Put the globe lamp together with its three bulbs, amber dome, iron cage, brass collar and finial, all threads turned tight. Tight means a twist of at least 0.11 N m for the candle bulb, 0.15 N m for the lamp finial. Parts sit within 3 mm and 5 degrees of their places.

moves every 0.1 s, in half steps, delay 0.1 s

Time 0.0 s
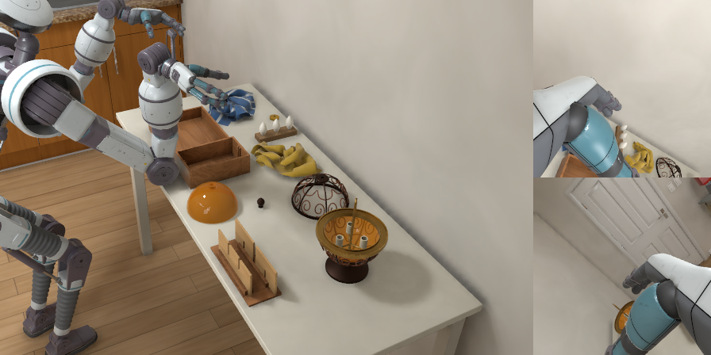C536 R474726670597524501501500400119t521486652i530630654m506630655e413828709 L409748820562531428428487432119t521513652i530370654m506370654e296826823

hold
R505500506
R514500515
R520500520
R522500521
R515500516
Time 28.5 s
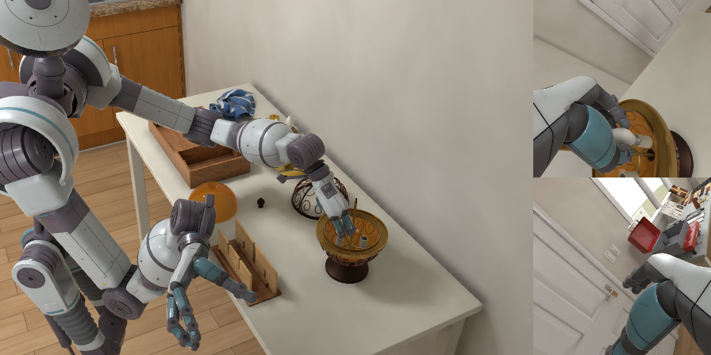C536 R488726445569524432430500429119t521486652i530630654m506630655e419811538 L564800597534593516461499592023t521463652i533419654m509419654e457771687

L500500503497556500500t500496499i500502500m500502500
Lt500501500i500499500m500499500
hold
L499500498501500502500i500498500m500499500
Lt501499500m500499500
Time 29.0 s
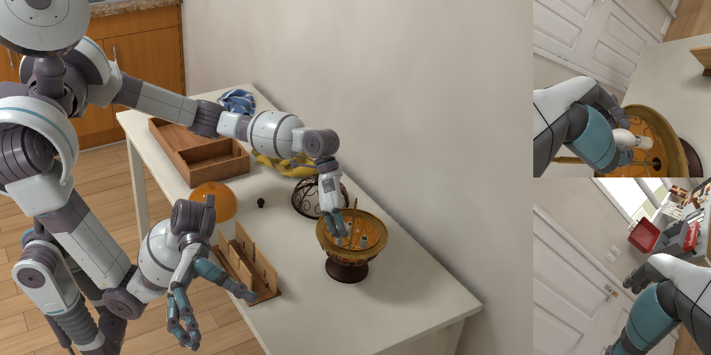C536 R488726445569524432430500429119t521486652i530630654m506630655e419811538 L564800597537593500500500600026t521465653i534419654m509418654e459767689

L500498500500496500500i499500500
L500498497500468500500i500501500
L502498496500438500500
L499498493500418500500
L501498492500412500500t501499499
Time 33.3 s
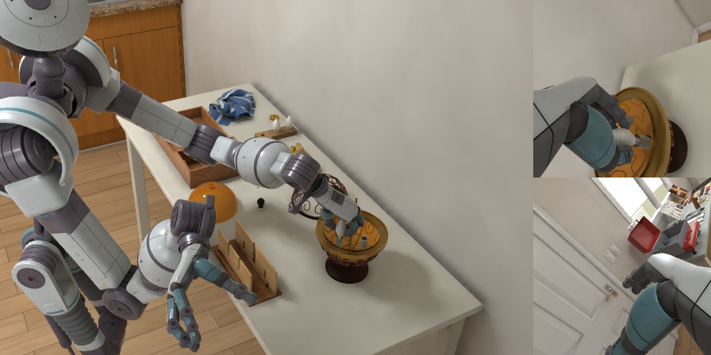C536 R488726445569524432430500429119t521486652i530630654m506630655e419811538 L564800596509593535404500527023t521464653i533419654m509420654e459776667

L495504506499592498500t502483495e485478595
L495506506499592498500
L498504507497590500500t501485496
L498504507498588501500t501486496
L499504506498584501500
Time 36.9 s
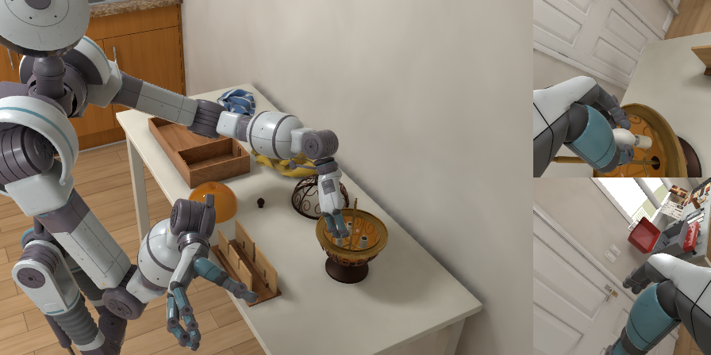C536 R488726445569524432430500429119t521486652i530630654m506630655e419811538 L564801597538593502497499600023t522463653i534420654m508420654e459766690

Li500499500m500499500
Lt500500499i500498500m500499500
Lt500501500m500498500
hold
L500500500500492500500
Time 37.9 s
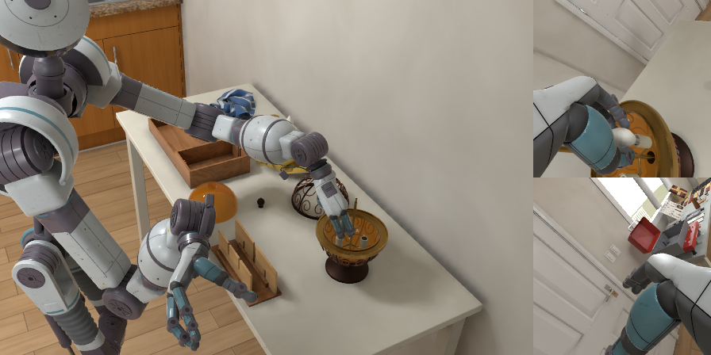C536 R488725445569524432430500429119t521486652i530630654m506630655e419811538 L564801597532593516455500590030t522467653i534417654m508416654e457769689

L504498492502408499500i500499500m501500500
L505500494502406499500t499496500m501504500
L505500494502406499500m501505500
L505500496502432499500
L502500496503468498500t501498499i500501500m500500499
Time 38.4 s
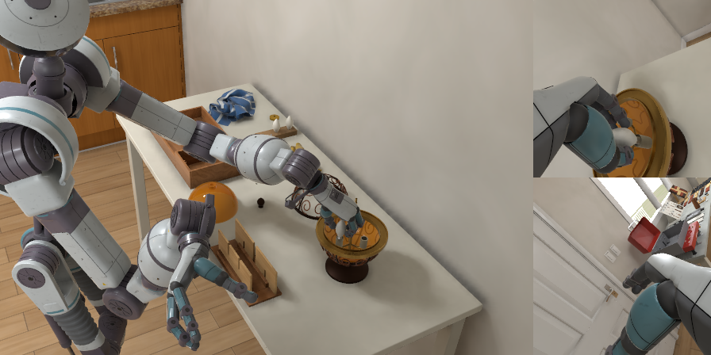C536 R488726445569524432430500429119t521486652i530630654m506630655e419811538 L564800597513593533407500537027t521465653i534416654m509419655e459777670

L498504501503518498500t502491498i500505499m499502498
L494506502502562499500t503484495i499508498m499505497
L493506508502586499500t503483496
L495504506500594500500t502484496i499506499m500507498
L498504507498594501500
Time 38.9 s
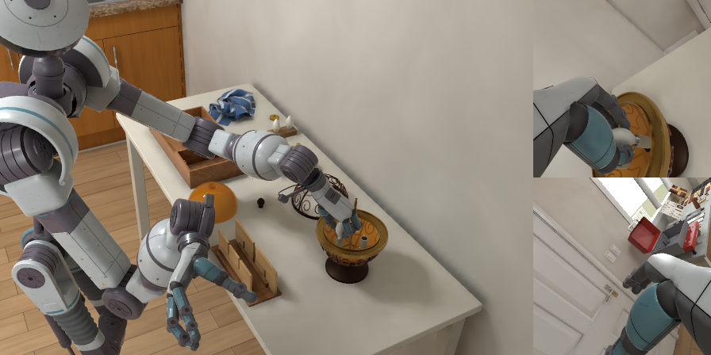C536 R487725445569524432430500429119t521486652i530630654m506630655e419811538 L564801596523592530422499563023t522463652i533419654m509420654e457776676

L498504507497592500500
L498504507497588500500t501486496
L499504506498586501500
L501502504498572501500
L501502502498542501500
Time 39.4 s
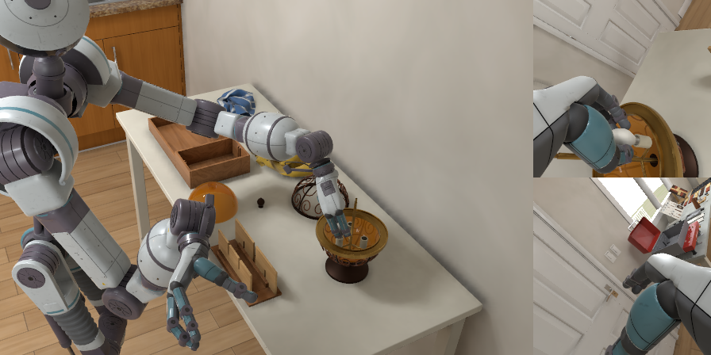C536 R488726445569524432430500429119t521486652i530630654m506630655e419811538 L564801597538593505489499599023t521463652i533420654m509420654e458767691

hold
hold
Lt500487497i499505499m500506498
Lt500495499i500502499m500502499
Lt500501500i500499500m500499500
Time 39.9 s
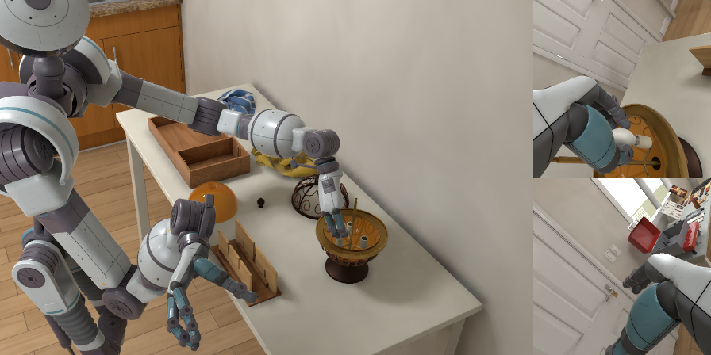C536 R488726445569524432430500429119t521486652i530630654m506630655e419811538 L564801597537593500500500600023t522463653i533420654m509420654e460765690

hold
Li500499500m500499500
L500502500t501500500i500499500m500499500
L500502500500498500500i500498500m500499500
L500500497498472501500i500499500m500499500e484530489
L501498494498440501500e475546481
L499498493501420502500
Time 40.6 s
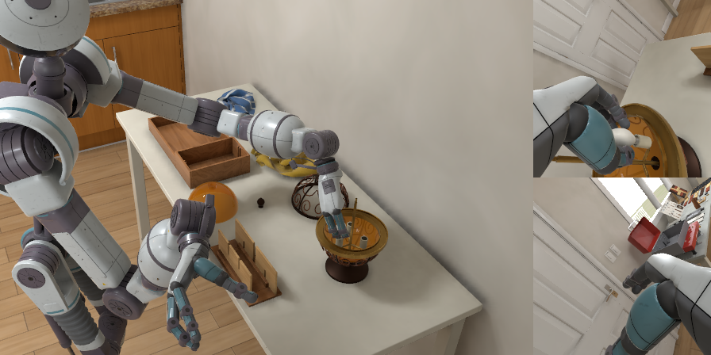C536 R488726445569524432430500429119t521486652i530630654m506630655e419811538 L564801597537593501498500600028t522466653i533418654m509418654e459767690

L502494493502412499500
L504496492502408499500
L505500494500406500500
L508498494502406499500t499501500i500502500m500503500
L508498494502406499500i500503500m500504500
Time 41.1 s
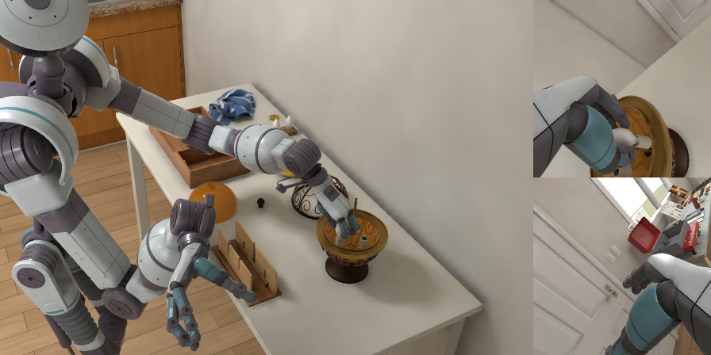C536 R488726445569524432430500429119t521486652i530630654m506630655e419811538 L564801597524593527426499568028t522466653i533417654m509417654e456776679

L505498494503424498500i500499500m500499500
L502498496503460498500t501493499i500501500m500500499
L498502501503508498500t501486497i499503499m500504498
L495504506502554499500t502482496i499507499m500507498
L495504509502584499500
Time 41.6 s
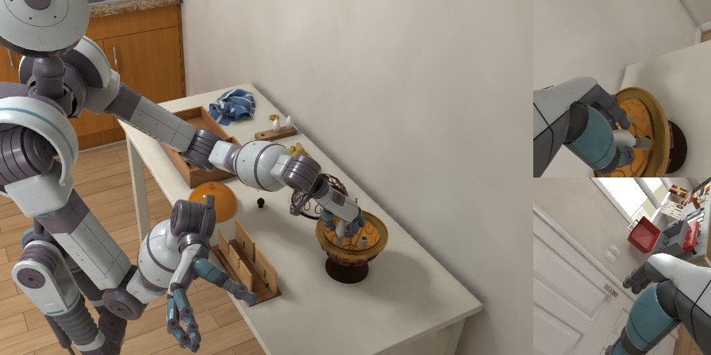C536 R488726445569524432430500429119t521486652i530630654m506630655e419811538 L564801595510593535404500528025t521465653i533419654m509419653e458779665

L496504508499594498500t501484496i500505499m500507498
L499504508499594498500i499506498m500508497
L499504508498592501500t500485496
L499502508498590501500
L502502509498588501500
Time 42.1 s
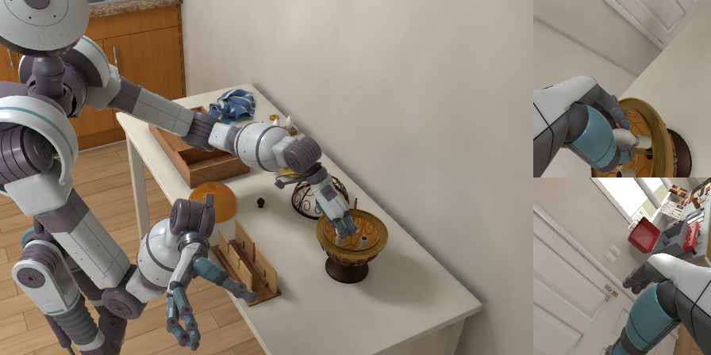C536 R487726445569524432430500429119t521486652i530630654m506630655e419811538 L563801597533592520451499587023t522463653i533420654m509419654e456773685

L502502506498576501500t500490497i500504499m500505498
L502502503497546502500t500498500i500501500m500501500
Lt500501500i500499500m500499500
hold
L502502499500500500500t500500499i500499500m500499500
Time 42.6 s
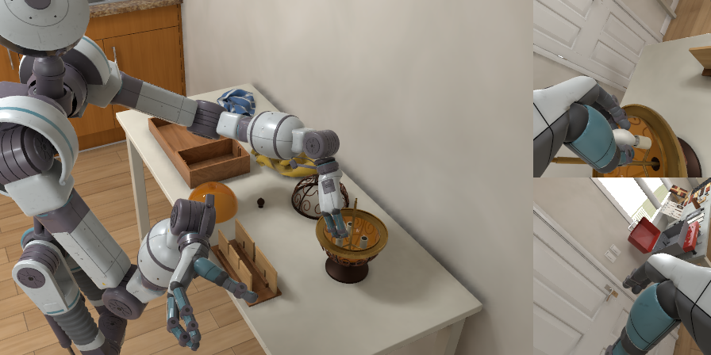C536 R488726445569524432430500429119t521486652i530630654m506630655e419811538 L563801597537593500500500600025t522465653i533420654m509419654e459767689

Lt500500499i500498500m500499500
L502498499500490500500m500499500
L500498497500460500500i500499500
L501498494500432500500t500499500i500501500
L499498493500418500500i500501500
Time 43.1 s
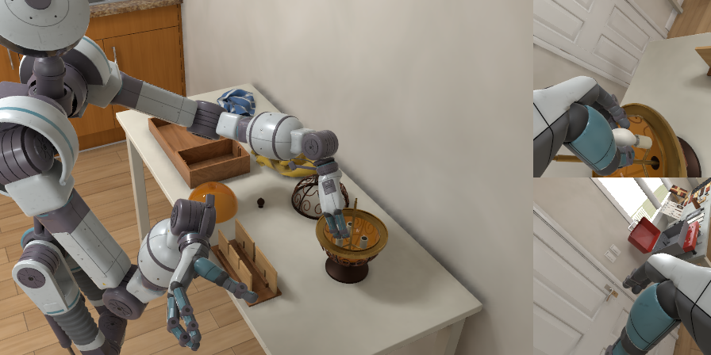C536 R488726445569524432430500429119t521486652i530630654m506630655e419811538 L564801597537593505489500599028t522466652i533418654m509417654e458767689

L501496492500414500500
L504496492500410500500
L507500492500408500500t499502501i500498501m500500501
L508500494502406499500t499498501m500503501
L506500495502408499500t499502500m500504500
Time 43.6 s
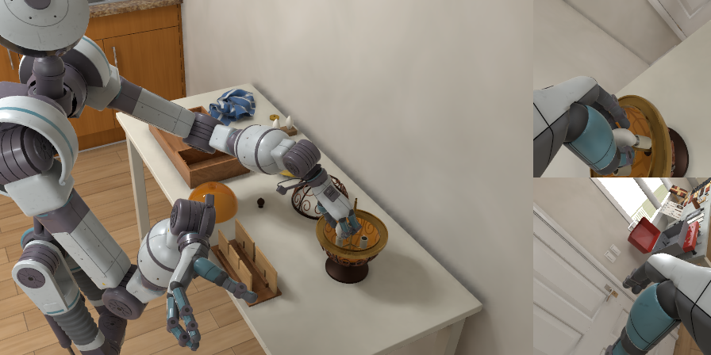C536 R488726445569524432430500429119t521486652i530630654m506630655e419811538 L564801597522593528423499564028t522466653i533418654m509417654e457775679

L504500495502434499500t500495499i500503499m500502499
L500500497503472498500t501489497i500507498m500503498
L497502502503522498500t502482496i499510498m499506498
L494504505502566499500m499506498
L495504506502588499500t502483496m499507498
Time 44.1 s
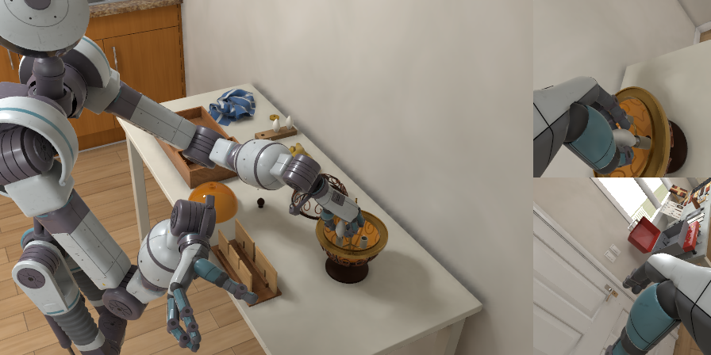C536 R488726445569524432430500429119t521486652i530630654m506630655e419811538 L564801596509593535403500525024t521465653i533420654m509420654e458778667

L495504506500594500500i499507498
L496504508500594500500
L498504507497592500500t501485496
L499502508498590501500
L501502507498588501500
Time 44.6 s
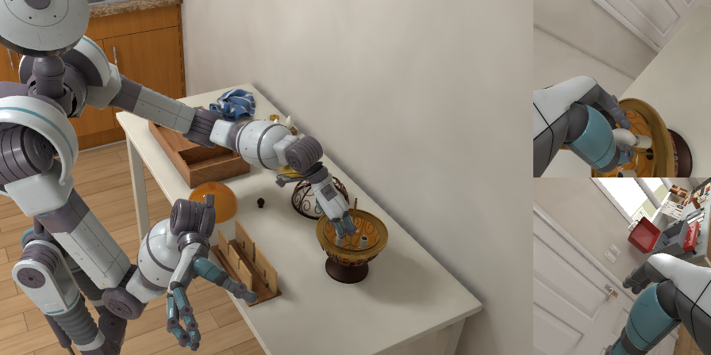C536 R488726445569524432430500429119t521486652i530630654m506630655e419811538 L564801597534592518455499589022t521463653i533421654m508420654e456771687

L501502504497568502500t501493498i500503499m500504498
L501502502497536502500t500501500i500501500m500501500
Li500499500m500499500
hold
Lt500500499i500498500m500498500
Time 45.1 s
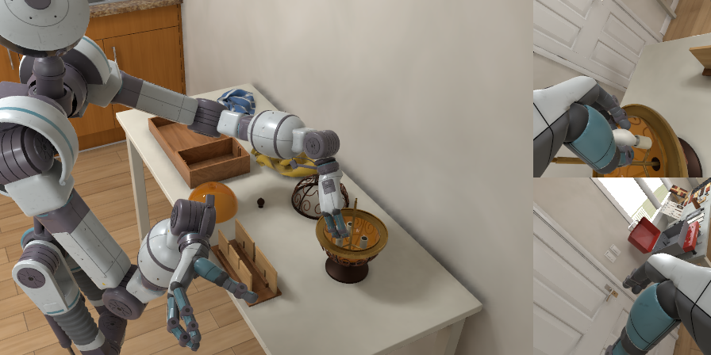C536 R488726445569524432430500429119t521486652i530630654m506630655e419811538 L564801597537593500500500600025t521465653i534420654m508420654e460765690

Lt500501500
Li500498500m500498500
Li500499500
L499498498500484500500
L500498497500452500500
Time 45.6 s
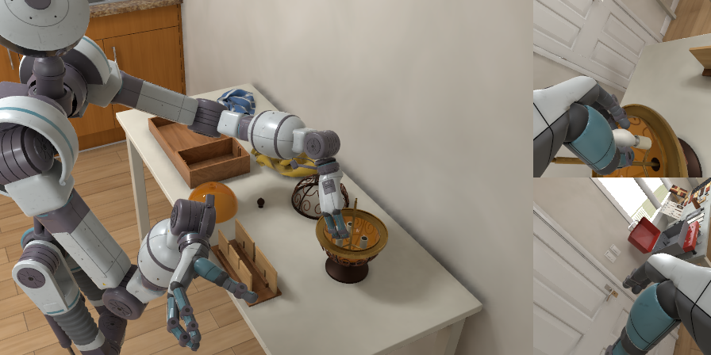C536 R488726445569524432430500429119t521486652i530630654m506630655e419811538 L564801597537593500500500600029t521467653i534418654m508417654e460765690

L501498494500428500500
L501498492500418500500
L501496492500414500500t500501500i500499500
L504498492500410500500
L507498492502408499500t500498500i500501500m501501500
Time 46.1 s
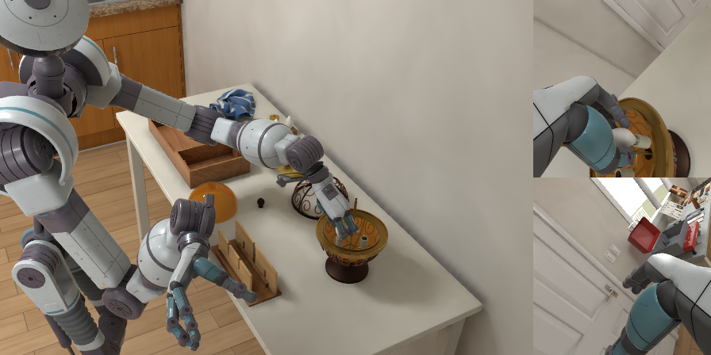C536 R488726445569524432430500429119t521486652i530630654m506630655e419811538 L564801597528593523438499579030t521467653i534417654m508417654e457771687

L507500492502406499500t500495500i500504500m501504500
L506498495502412499500
L502500496502442499500t501500500i500499500m500499500
L502500499503482498500t502494498i500501499m500501499
L497504502503532498500t503487497i499504499m500504498
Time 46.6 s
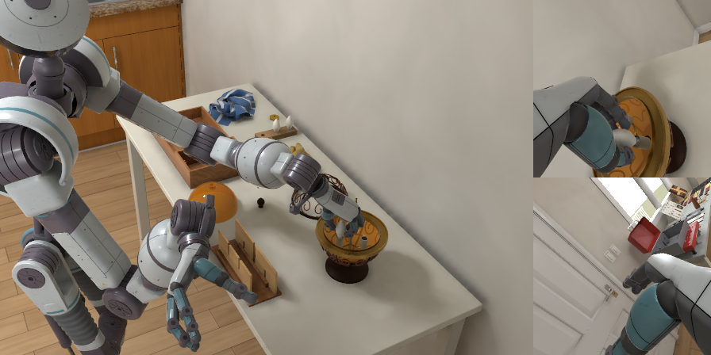C536 R488726445569524432430500429119t521486652i530630654m506630655e419811538 L564801596509593534403500526026t520466653i534419654m509419654e460776667

L494504505502572499500t502482495i499507498m500507497
L493504508500590500500
L496504508500594500500i499507499m499508498
L498502507499592498500i499507498
L498502507497590500500t500485496
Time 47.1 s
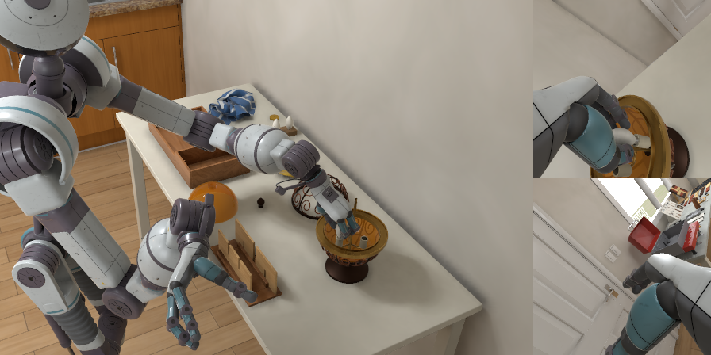C536 R487725445569524432430500429119t521486652i530630654m506630655e419811538 L564801597527593527431499573023t522463652i534420654m509419654e457773682

L501502507498586501500
L502502506498582501500
L502500503498564501500
L501500502497534502500
L502500499498512501500
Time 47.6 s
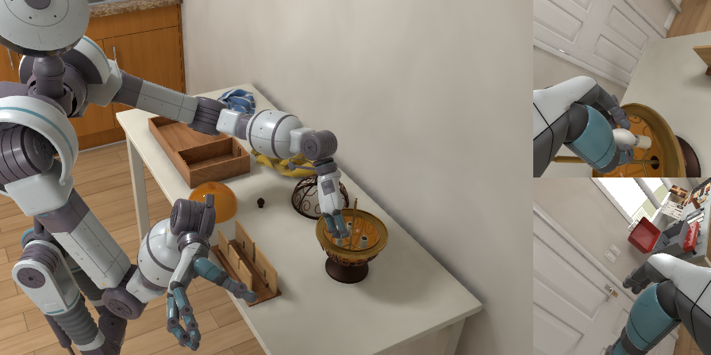C536 R488726445569524432430500429119t521486652i530630654m506630655e419811538 L564801597538593501498499600022t522463653i533420654m508420654e459765691

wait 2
Lt500492498i500503499m500504498
Lt501500500i500501500m500501500
Lt500501500i500499500m500499500
hold
Lt499500500i500498500m500498500
hold
L500502497500482500500e488522491
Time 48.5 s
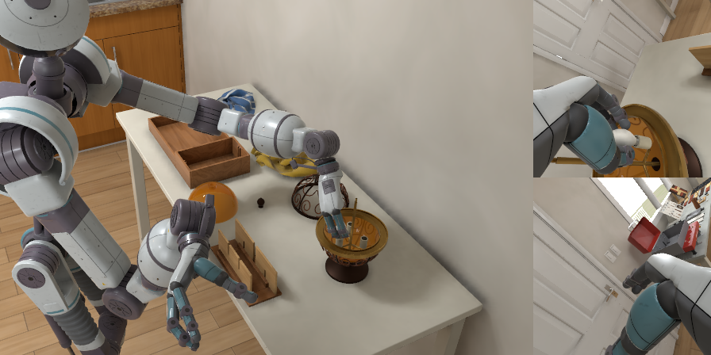C536 R488726445569524432430500429119t521486652i530630654m506630655e419811538 L564801597537593500500500600026t522466653i534419654m508419654e460764691

L500500497501450502500e478544484
L499500493500424503500i500501500
L502496493500412500500t500500499
L502494493500410497500
L502498493502408499500
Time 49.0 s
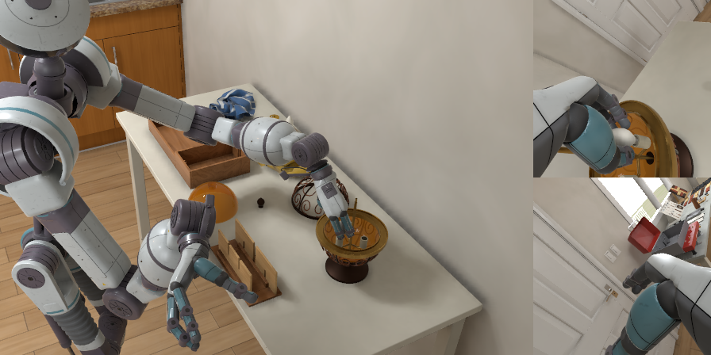C536 R488726445569524432430500429119t521486652i530630654m506630655e419811538 L564801597532593516456499590027t522466653i534418654m508418654e456772687

L505498494502406499500t500499501i500498501m501502500
L508498494502404499500t500498501m501504500
L508500497502414499500
L503500498502448499500t500499500i499502500m500501500
L500500500503492498500t501492498i499505499m500502499
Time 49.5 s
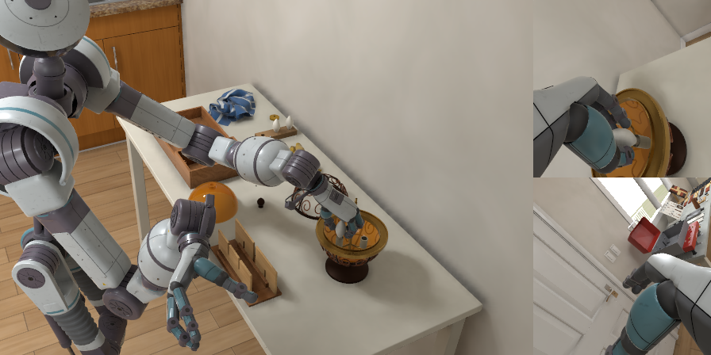C536 R488726445569524432430500429119t521486652i530630654m506630655e420811538 L564801596511593534405499531027t521466653i534416655m509420655e458779667

L495502504503542498500t502485496i499508498m499505497
L494504505502576499500t502483495i499508498m499507497
L495502506499592498500t502483495i499508498m500508497
L496502508499594498500t501484496
L496502508500592500500t501485496
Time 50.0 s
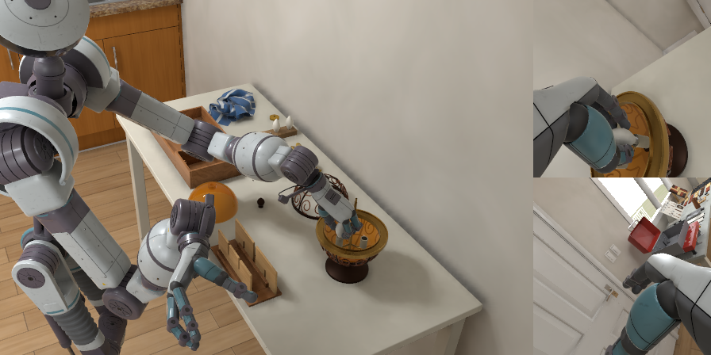C536 R488725445569524432430500429119t521486652i530630654m506630655e419811538 L564801596523593530422499563022t522463652i533420654m508420654e456777677

L498500507498590501500m500509497
L498500507497588502500
L499500506497584502500t500488497i499506499m500507498
L501500504498556501500t500495499i500502499m500502499
Lt501500500i500499500m500499500
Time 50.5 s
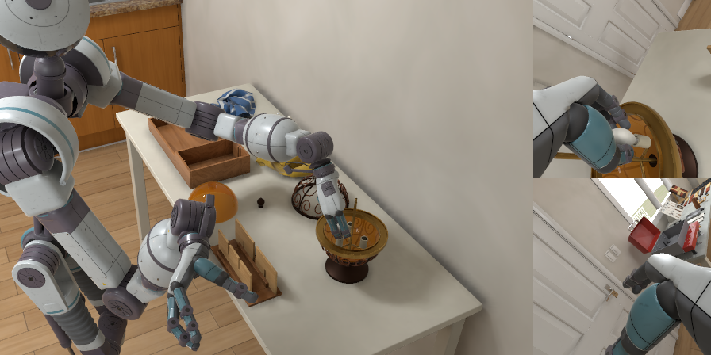C536 R488726445569524432430500429119t521486652i530630654m506630655e419811538 L564802597537593507483499598022t522463653i533420654m509420654e458768690

L499500498500504500500t500501500
Li500499500m500499500
L500500500t500500499i500499500m500499500
Lt500500499i500498500m500498500
hold
L500500500500496500500
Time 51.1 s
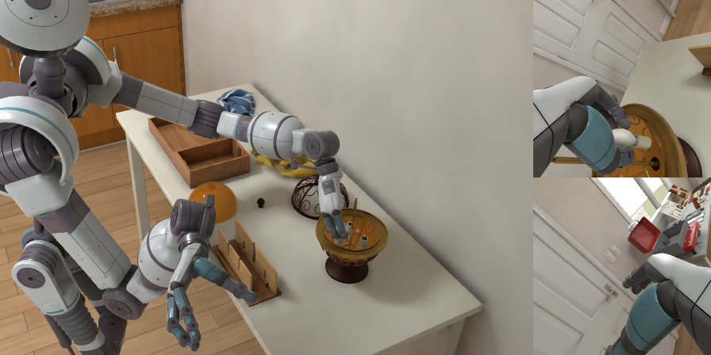C536 R488726445569524432430500429119t521486652i530630654m506630655e419811538 L564802597537593500500500600028t522466652i534418654m509418655e459766689

L500498497500470500500
L499498496500440503500
L499498493498422501500t500500501
L501498492500416500500
L504498492502414499500t500501501m500499500
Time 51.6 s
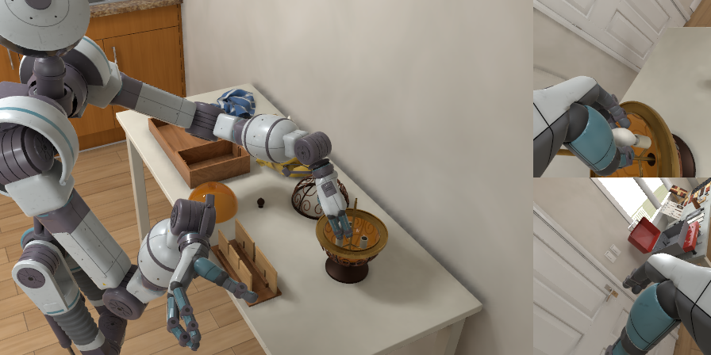C536 R488725445569524432430500429119t521486652i530630654m506630655e419811538 L564801597534593512466500594029t522466652i534417654m509417655e457769689

L504498492502410499500i500499500
L505500494502406499500t500498500i500502500m500503500
L507498492502404499500t500496500i500504500m500505500
L506498495502422499500
L502500496502456499500i500500499m500500499
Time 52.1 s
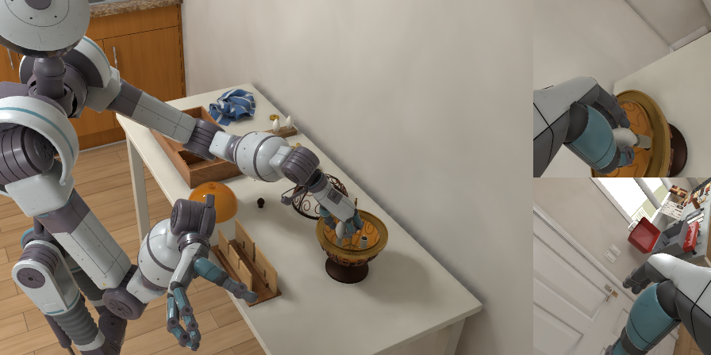C536 R488726445569524432430500429119t521486652i530630654m506630655e420811538 L564801597517593532413499549028t522466653i534417654m509418655e458777671

L498502501503502498500t501491497i499502499m500502498
L494506502502550499500t502485496i499504499m500505498
L494506505502582499500t502488496m500504498
L495504506499594498500t502487497i500505499m500505499
L495504506499594498500t501486496i499507498m500506498
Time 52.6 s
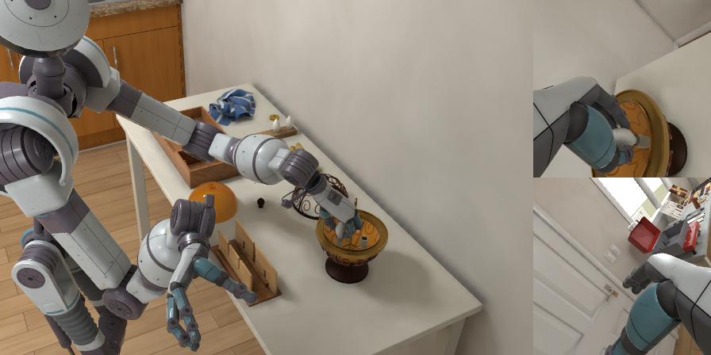C536 R488725445569524432430500429119t521486652i530630654m506630655e419811538 L564801596519593532415499552023t522463653i533419654m509420654e457777674

L496504505498590501500m500507498
L498504507498586501500
L499502506498584501500t502486496
L499502506498580501500t501489497i499505498m500505498
L500502503498554501500t501496499i500502499m500502499
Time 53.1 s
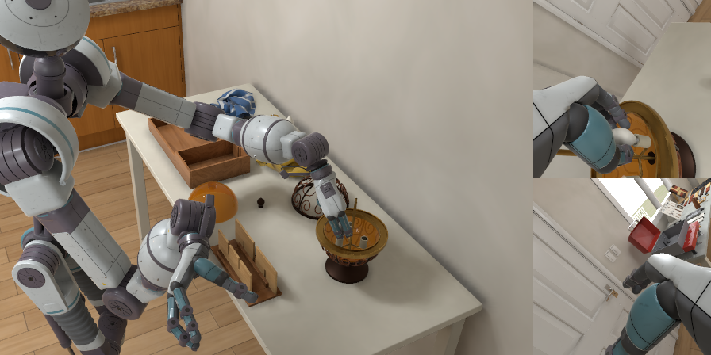C536 R488726445569524432430500429119t521486652i530630654m506630655e419811538 L564802597537592510476499597023t521463652i533420654m509420654e458768690

Lt500501500i500499500m500499500
hold
L499500498500496503500i500499500m500499500
L500500497498472501500t501500500i500499500m500499500
L501498494500442500500
